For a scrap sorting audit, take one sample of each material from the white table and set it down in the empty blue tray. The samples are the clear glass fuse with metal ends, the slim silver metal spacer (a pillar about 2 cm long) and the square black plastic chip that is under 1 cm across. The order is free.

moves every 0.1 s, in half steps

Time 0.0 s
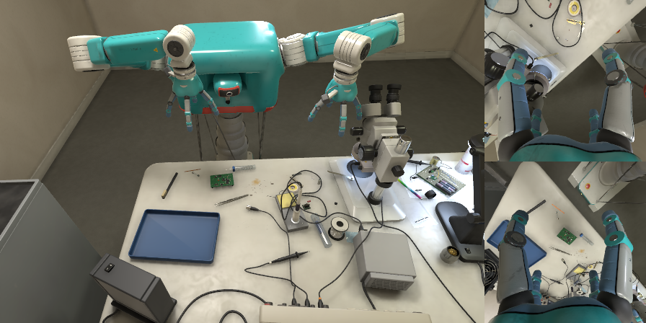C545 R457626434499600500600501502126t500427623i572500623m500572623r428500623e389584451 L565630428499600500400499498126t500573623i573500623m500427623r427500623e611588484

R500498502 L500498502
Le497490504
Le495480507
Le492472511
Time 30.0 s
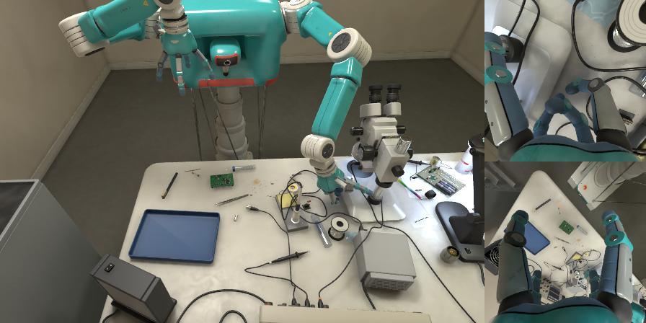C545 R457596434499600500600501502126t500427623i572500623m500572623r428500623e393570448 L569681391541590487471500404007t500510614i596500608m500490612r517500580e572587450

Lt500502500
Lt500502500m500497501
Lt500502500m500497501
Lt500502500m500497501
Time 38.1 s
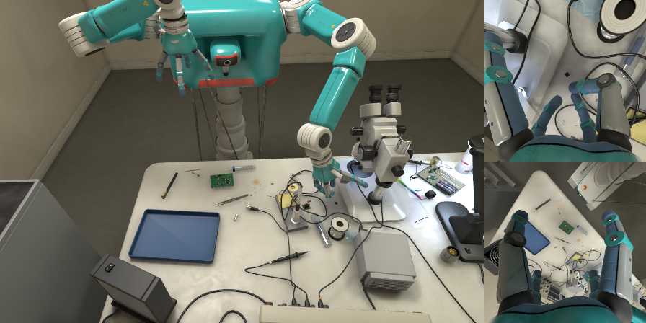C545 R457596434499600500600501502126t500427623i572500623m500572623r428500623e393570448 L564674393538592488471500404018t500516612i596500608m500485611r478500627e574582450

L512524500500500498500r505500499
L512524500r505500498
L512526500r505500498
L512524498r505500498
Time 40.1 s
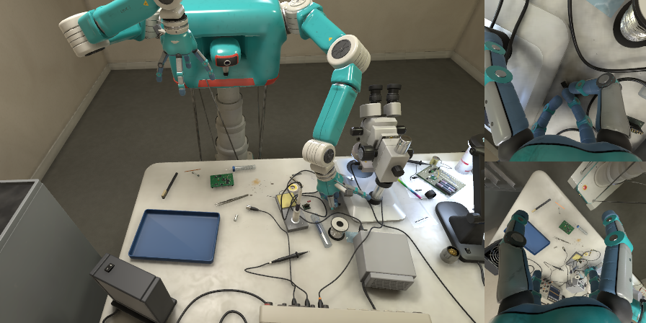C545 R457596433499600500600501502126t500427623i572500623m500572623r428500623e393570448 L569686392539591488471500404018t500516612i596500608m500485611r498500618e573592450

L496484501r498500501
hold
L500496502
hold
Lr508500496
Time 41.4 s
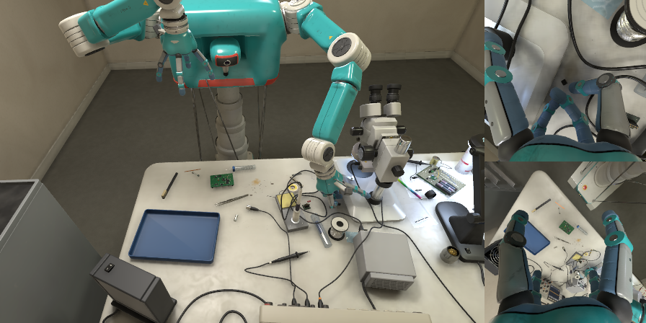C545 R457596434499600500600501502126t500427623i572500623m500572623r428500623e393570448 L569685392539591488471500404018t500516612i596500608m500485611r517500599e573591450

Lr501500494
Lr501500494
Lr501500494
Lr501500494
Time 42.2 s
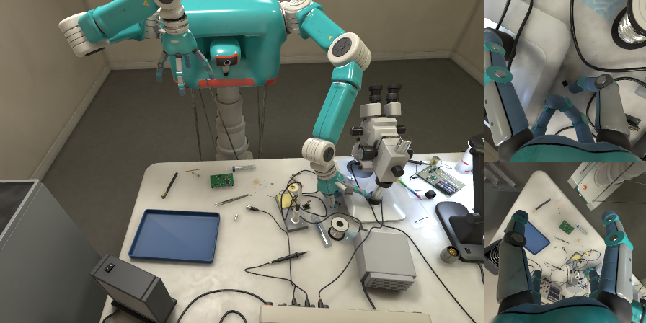C545 R457596434499600500600501502126t500427623i572500623m500572623r428500623e393570448 L570685392540591487472499404018t500516612i596500608m500485611r518500585e573591450

L510500498493494495500r499500495
L509502497492494497500r499500495
L508506499
L506508501498498500500
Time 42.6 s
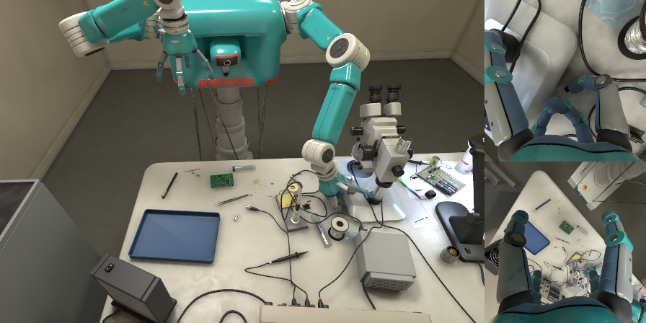C545 R457596434499600500600501502126t500427623i572500623m500572623r428500623e393570448 L572686391543589485476495403018t500516612i596500608m500485611r517500580e572591450

L502508500
L500506500
L500504502
hold
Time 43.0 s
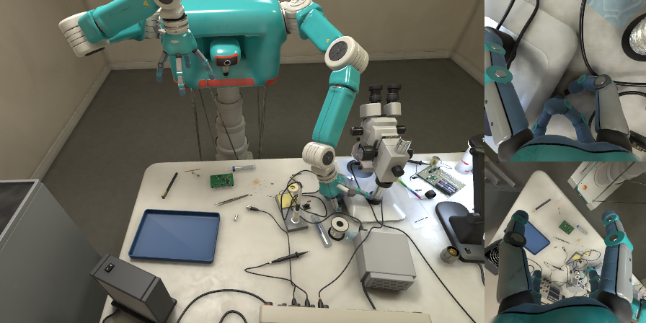C545 R457596434499600500600501502126t500427623i572500623m500572623r428500623e393570448 L572688391543589485476495403018t500516612i596500608m500485611r517500579e572593450

L500498502
hold
hold
L500500502502500498500
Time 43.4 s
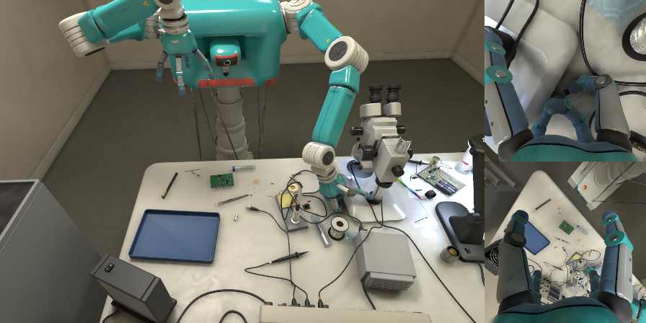C545 R457596434499600500600501502126t500427623i572500623m500572623r428500623e393570448 L572688391543589485476495403018t500516612i596500608m500485611r517500579e572593450

hold
hold
Lm500502501
hold
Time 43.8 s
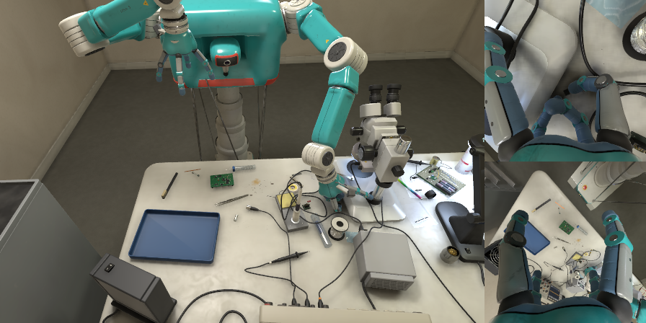C545 R457596434499600500600501502126t500427623i572500623m500572623r428500623e393570448 L572688391544589486476496403017t500516611i596500608m500485611r517500579e571593449

hold
hold
Lm500501500
hold
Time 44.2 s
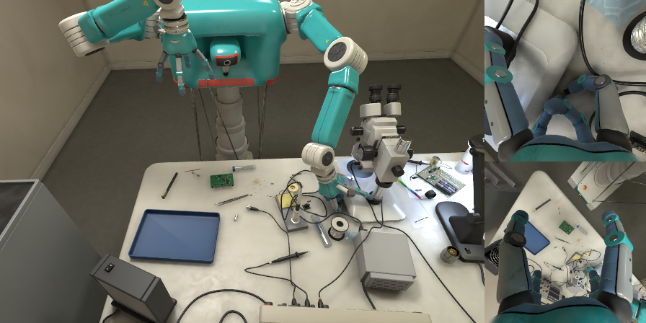C545 R457596434499600500600501502126t500427623i572500623m500572623r428500623e393570448 L572688391544589486476496403015t500516611i596500608m500487611r517500579e571593449

hold
hold
hold
hold
hold
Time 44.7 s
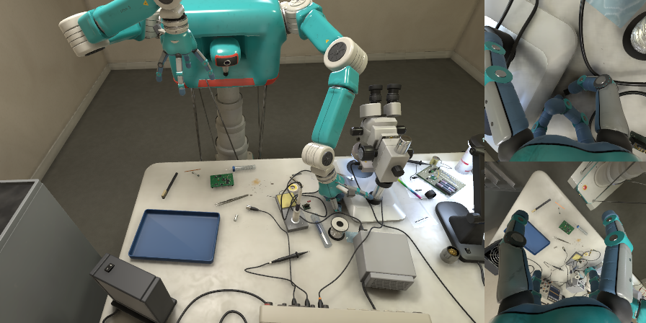C545 R457596434499600500600501502126t500427623i572500623m500572623r428500623e393570448 L572688391544589486476496403015t500516611i596500608m500487611r517500579e571593449

Lm500500501
hold
Lt500501501
Lm500499501
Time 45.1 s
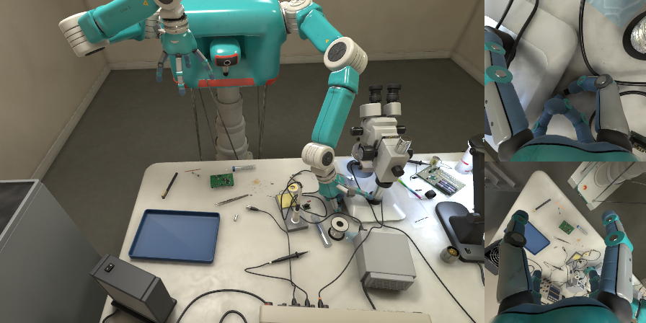C545 R457596434499600500600501502126t500427623i572500623m500572623r428500623e393570448 L572688391544589486476496403015t500516611i596500608m500487611r517500579e571593449

Lm500504501
hold
hold
Lm500501501
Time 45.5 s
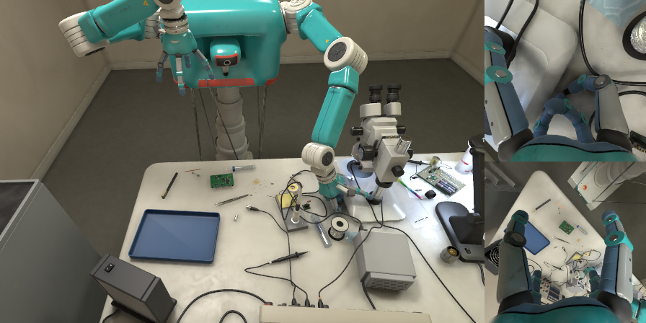C545 R457596434499600500600501502126t500427623i572500623m500572623r428500623e393570448 L572688391544589486476496403011t500516612i596500608m500491611r517500579e571593449

Lm500499501
Lm500498502
Lt500501501m500497502
hold
hold
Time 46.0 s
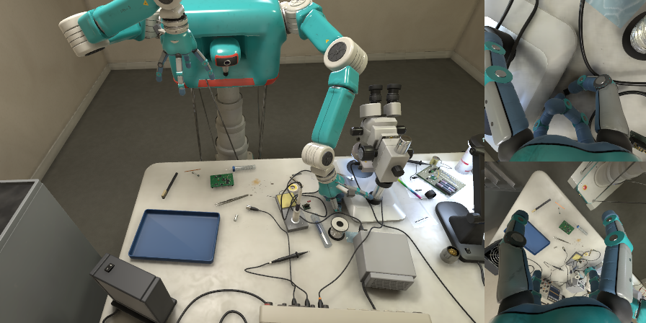C545 R457596434499600500600501502126t500427623i572500623m500572623r428500623e393570448 L572688391543589486476496403011t500516612i596500608m500491611r517500579e571593449

hold
Lm500504500
hold
hold
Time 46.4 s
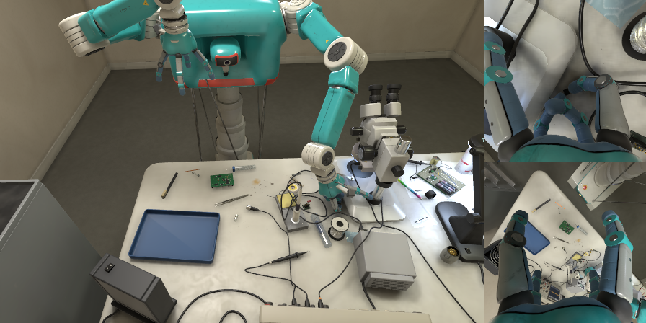C545 R457596434499600500600501502126t500427623i572500623m500572623r428500623e393570448 L572688391543589485476496403010t500516612i596500608m500493611r517500579e571593449

Lm500501501
hold
hold
hold
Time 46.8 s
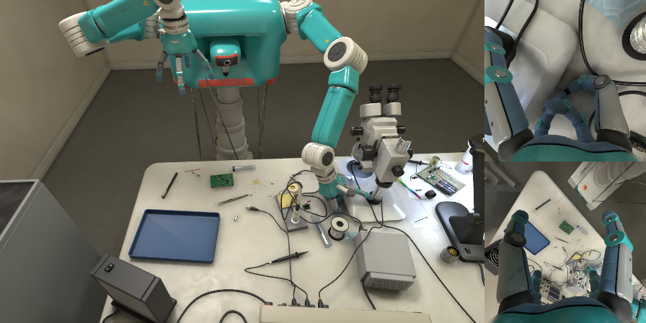C545 R457596434499600500600501502126t500427623i572500623m500572623r428500623e393570448 L572688391543589485476496403008t500516612i596500608m500494611r517500579e571593449

hold
hold
Lm500504500
hold
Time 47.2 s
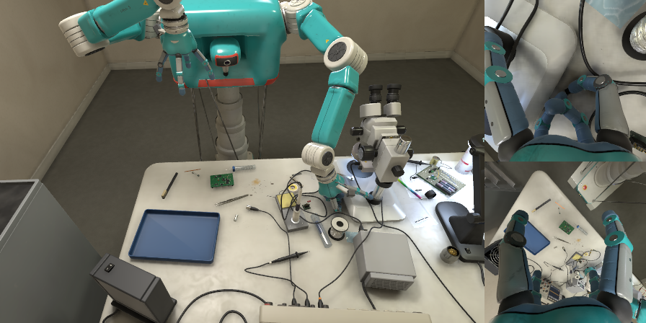C545 R457596434499600500600501502126t500427623i572500623m500572623r428500623e393570448 L572688391543589485476496403007t500516612i596500608m500496611r517500579e571593449

hold
Lm500501501
hold
Lt500502502
